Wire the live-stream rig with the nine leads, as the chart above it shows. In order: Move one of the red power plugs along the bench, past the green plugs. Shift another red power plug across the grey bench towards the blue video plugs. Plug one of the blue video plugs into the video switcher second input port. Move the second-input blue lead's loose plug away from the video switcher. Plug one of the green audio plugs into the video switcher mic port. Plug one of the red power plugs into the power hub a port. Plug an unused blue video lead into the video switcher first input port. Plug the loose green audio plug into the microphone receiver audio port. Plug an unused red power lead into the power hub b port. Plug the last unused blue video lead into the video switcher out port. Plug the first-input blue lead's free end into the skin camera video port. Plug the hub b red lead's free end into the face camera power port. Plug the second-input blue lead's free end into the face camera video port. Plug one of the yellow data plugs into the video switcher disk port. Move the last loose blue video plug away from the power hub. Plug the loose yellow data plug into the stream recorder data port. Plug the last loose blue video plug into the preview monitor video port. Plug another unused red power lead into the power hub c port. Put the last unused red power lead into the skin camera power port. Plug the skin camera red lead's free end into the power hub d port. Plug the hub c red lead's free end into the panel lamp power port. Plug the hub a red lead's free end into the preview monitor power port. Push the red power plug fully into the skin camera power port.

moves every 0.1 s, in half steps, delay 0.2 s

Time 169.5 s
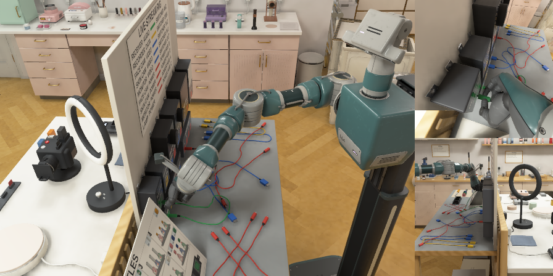C536 R464700443448583481513529595000t514539606i518559610m507546563r490543556l478542550e529647497

R480498498499500503500
R476498499
hold
hold
hold
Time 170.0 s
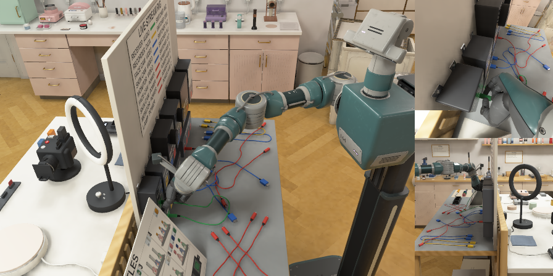C536 R462700443447583481513530595000t513541605i518561609m507546563r490543556l478542550e530648494

R491498499t505512492i504481490
R500498500t500500501i500499500
R503498501t500499500i500501500
R504496498t500499500i500502500
R516476498t500498500i500502500
R533450497t500497500i499502500
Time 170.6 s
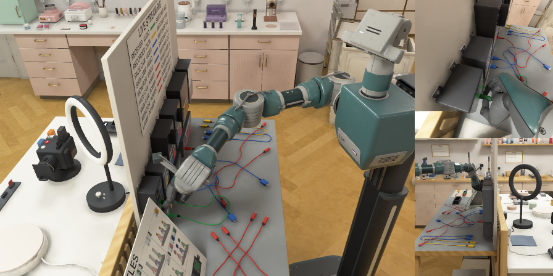C536 R462700443447582481513530595000t513540605i518562610m507546563r490543556l478542550e529647496

R558438493t502492502i500504499m500499504r500498503l501498502
R579442491t503492502i500502499m500499506r500499503l500498505e496460521
R591460490t503494501i500500499r500498507l500499504e500450522
R598480490t502497500i500498499m500500506r500500504l500499506e506440508
R599496489m500499505r500499502e510446502
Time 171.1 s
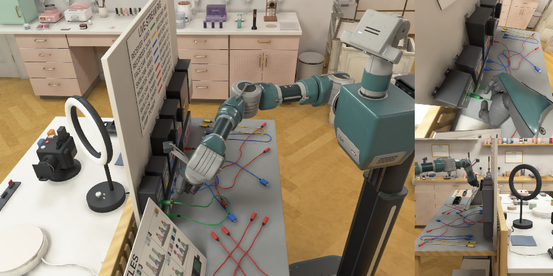C536 R470690442447582481512530595006t514534606i517566609m507545565r490542557l479541551e528640501

R599504489t501499500m500499505r500500502l501499504e512452497
R589506491e510468492
R572504492r500500502
R543504495r500500502
hold
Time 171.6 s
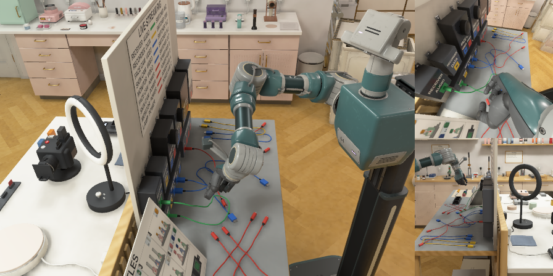C536 R495687440446582481512530595009t517530606i517565608m507544573r490541563l479539559e530626502

hold
Rr500499501
B500499500
B498492495
B494479488
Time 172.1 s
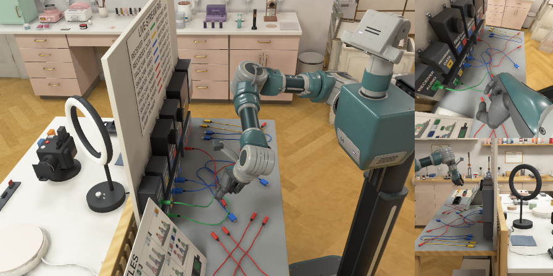C536 R503688439447583481513530595009t517530606i517565608m507543574r490541565l479539559e530626502

B490466480
B488458475
B488457474
B489462478
B493474485
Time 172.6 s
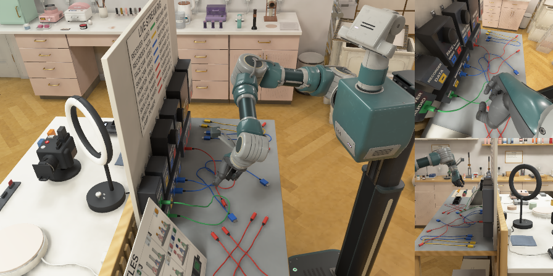C536 R501688459446583484518530594009t517530606i517565608m507543574r490540566l479539559e532626520

B497489493
hold
hold
hold
hold
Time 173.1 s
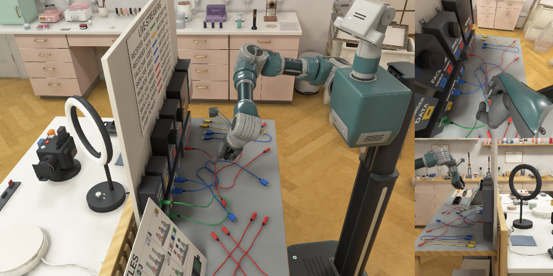C536 R501688478446583486522530593009t517530606i517565608m507543574r490540566l479539559e535626536

hold
hold
hold
R503500497
hold
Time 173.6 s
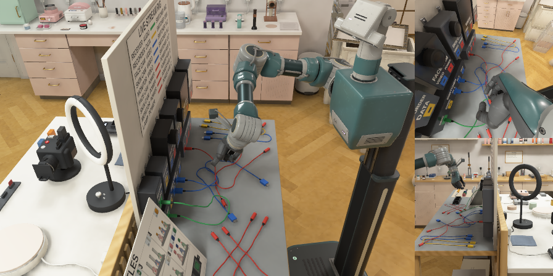C536 R501688477446583486522530593009t517530606i517565608m507543574r490540566l479539559e534626536

hold
R512500523502510499500t500499500e504482509
R524500546504522500500e506472519
R532498567504532500500e505470528
R536500576506536498500e506470534
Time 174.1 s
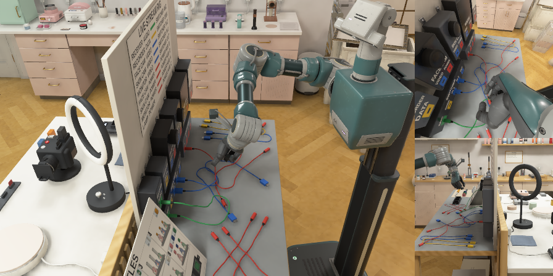C536 R502688479446583488525529592009t517530606i517565608m507543574r490540566l479539559e535625537

R536500582506538498500e504476542
R538500582506538498500
R538502582507538497500
R536504582507540495500
R538508582505540496500e506488552
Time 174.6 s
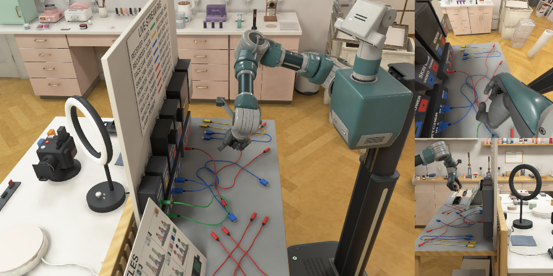C536 R510688500446584509553525581010t517529606i517565608m507543574r490540566l479539559e536618548

R538510582505538496500e512478549
R537514580505538496500e510490554
R537518580504540494500e506506562
R536522582504540494500
R536524582504538494500
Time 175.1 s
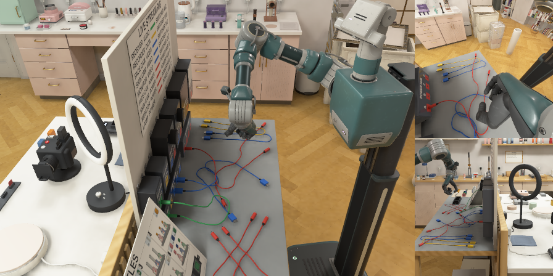C536 R520690523456584531579520558010t517529606i517565608m507543574r490540566l479539559e538615562

R537526580504538494500
R539524579504538494500
R538524582504538494500
R536524582502538495500
R536524582502538495500
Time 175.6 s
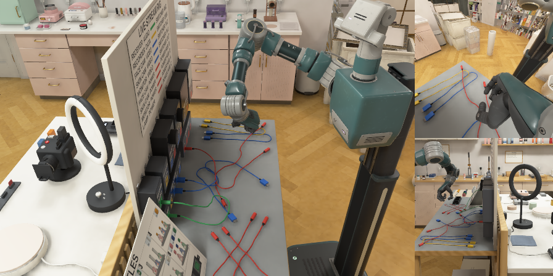C536 R530697546475585546595514527010t517529606i517565608m507543574r490540566l479539559e541619582

R538524582502538495500
R537524580501538493500
R536524580500538494500
R536528582500540494500
R536532582500538494500e570556579
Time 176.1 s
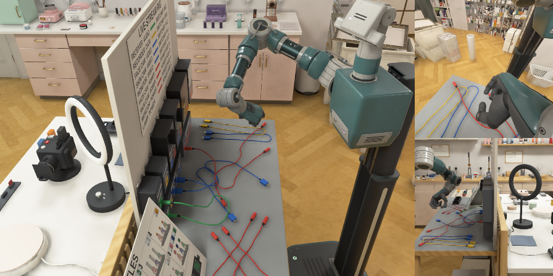C536 R540704569497585552599508493010t517529606i517565608m507543574r490540566l479539559e551626603

R538544582500538494500e571566572
R536556580500536496500e571564561
R533562573500532496500e560550545
R531564563500528496500e548546532
R525562546499518498500e533540521
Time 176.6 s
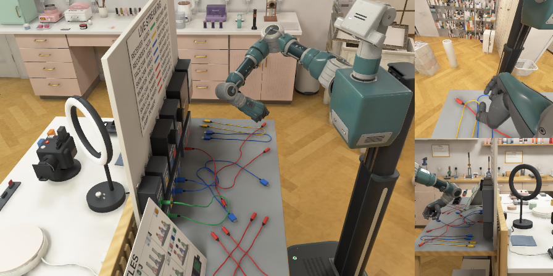C536 R549713589519585549592502461010t517529606i517565608m507543574r490540566l479539559e570639623

R519554529500508500500e515530509
R509530511
R503510501
hold
R504498498500500500500
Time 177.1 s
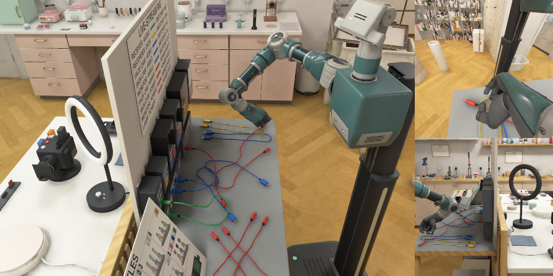C536 R556729602529585544584500445010t517529606i517565608m507543574r490540566l479539559e577648628

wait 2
R501498497
hold
R503498497
R503498497
hold
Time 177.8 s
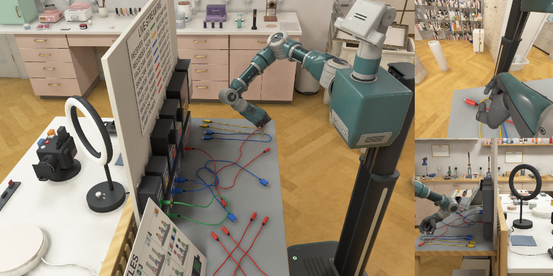C536 R555729602529585544584500445010t517529606i517565608m507543574r490540566l479539559e577648628

hold
R511516515
R521536530500502500500
R525548535
R519550531e510522502
R511544517
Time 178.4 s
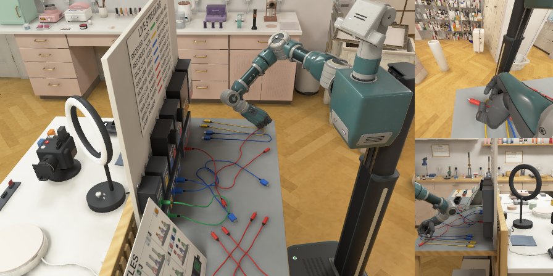C536 R558734606529585544583500445010t517529606i517565608m507543574r490540566l479539559e578649628

R506534504
R501518497
R501506497
hold
Ri500501500m499500501
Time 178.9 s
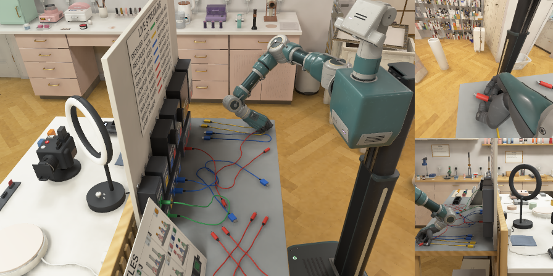C536 R560743610529585544583500445010t517529606i517565608m507543574r490540566l479539559e578653628

Rt500502501i500497500
R503500497507502497500t500505500i501495500
R503496497514500492500
Ri501495500
R503498497506500498500t500502500i500495500
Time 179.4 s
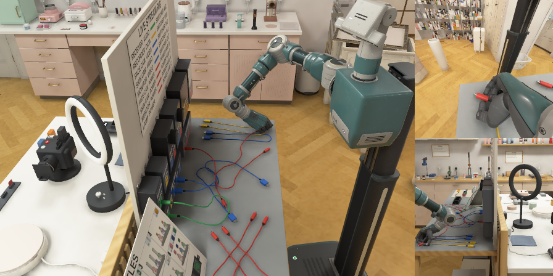C536 R560742610531584546583500444006t517532606i518562608m506543574r490540566l479539559e578653628

Ri500495500
Rt501502498i501495497m500500499
Rt502515492i503484490m501500497r500501498l500501498
Rt504525484i506477482r500500497
Rt504527481i506475479m500500497l501500497
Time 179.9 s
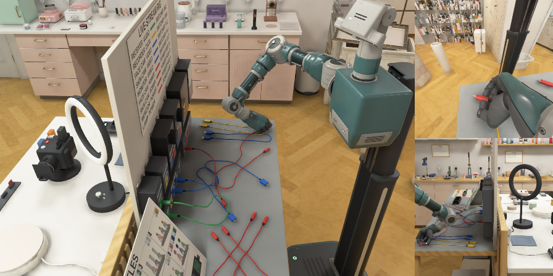C536 R560742610532582548583500445002t517534606i518557609m506543574r490540565l479539559e576653627

Rt504527480i506475479m500500497r500500497l501500498
R502500499m500500497r500500497l501501498
R502496499t504527481m500500497l500500498
R502490499i507473478m500500497r500500497l500500498
R504484498t503526482i506474480m500500497l500500498
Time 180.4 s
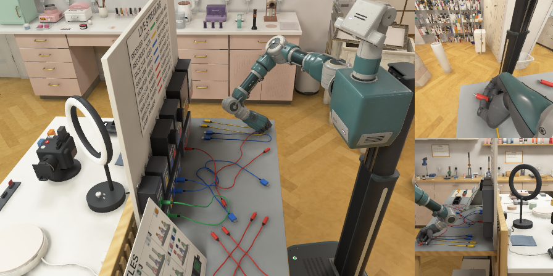C536 R560742610532581548583500445000t518536606i518557608m506543569r490540562l479540556e576653627

R503466497t503522485i506477483m500500497r500501497l500501498
R502444495t502518489i504480487m500500497r500501497l500501498
R502426480498492501500t501514491i503484490m500500497l500501498
R504414462496482502500t502515491i504483490m500501498r500501498l500501498
R501412445497474503500t502518489i504481487
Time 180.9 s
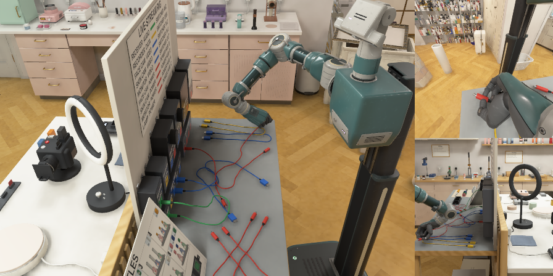C536 R560735609532581548583500445000t518536606i518557609m507543565r490541558l479540553e579651629

R497416436495468504500t503521486i504479484m500502499r499502499l500501499
R492428434494464502500t503523483i505477482e470478484
R488440440494464500500t504526481i506475480
R482458447496464500500t504528479i506473477
R476476454496462500500
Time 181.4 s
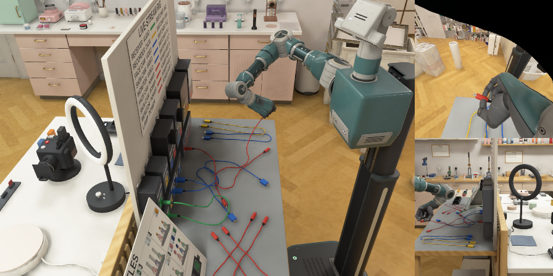C536 R559713596517584551594501467000t518535607i519556609m506545562r490542555l478542550e579646629

R471490460496462500500
R466496466496462500500t504526480i506474478
R462494470496464500500t503522484i505477482m500500499r500501499e456474466
R459488474497464499500t502518488i504480486m500500498r500501498l500501499e457466464
R456478477498462501500t502514491i503484490e464466465
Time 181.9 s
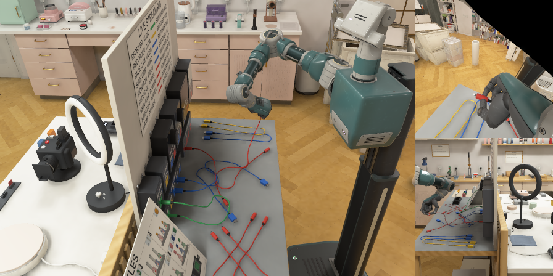C536 R550707584498587550600500505000t518536607i519557609m507546562r490543555l478542550e566642621

R457472479498462501500t502514492i503485491m500500501r500501500e471460467
R455468480498462501500r500500501l501499501e475456465
R455466480500462500500e479452465
R453472481500462500500e483460470
R451478481500462500500
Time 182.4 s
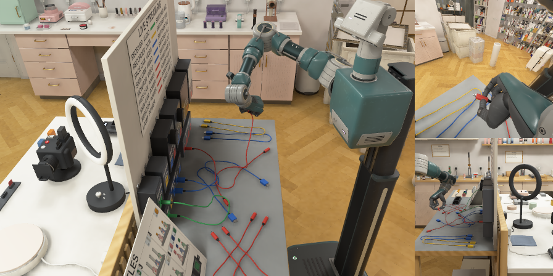C536 R537701578481588544592500539001t518535607i518556609m506546562r490544555l478542550e556632611

R451488481500462500500
R451498481500462500500
R451516481500462500500
R451532481501462502500
R451550481501462502500t502516490i504484489
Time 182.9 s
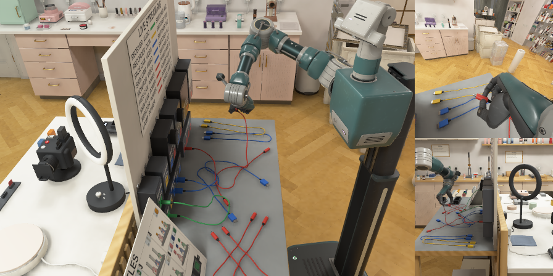C536 R523698573468588535573500568001t518535607i518556609m506546562r490543555l478542550e552626604

R451560481501462502500t502519488i504482487
R456562482500462500500t503521486i505479485
R459558485500462500500t503524483i505477482
R462552488499462503500t504526481i506475480
R465546489499462503500t504528478i507474477
